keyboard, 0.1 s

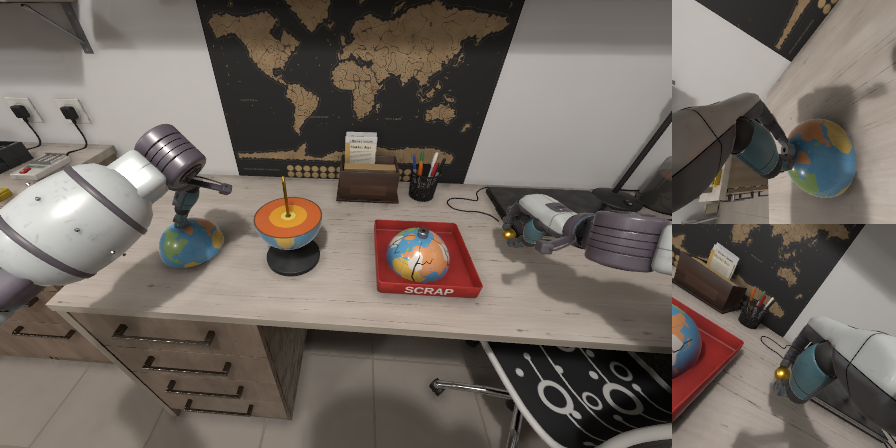R 434 445 514, 1 91 41, 2 -41 91, 11, tips 22 35 153, 24 78 155, 9 56 78. L -387 419 547, -43 90 -9, 20 0 -98, 8, tips 22 -37 153, 24 -77 155, 9 -54 81. Base. Camera 527, 0 63 78, 100 0 0

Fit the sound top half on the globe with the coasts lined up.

R> x11 L> d2 r16 s1 e2 x8 middle 0 -2 -1
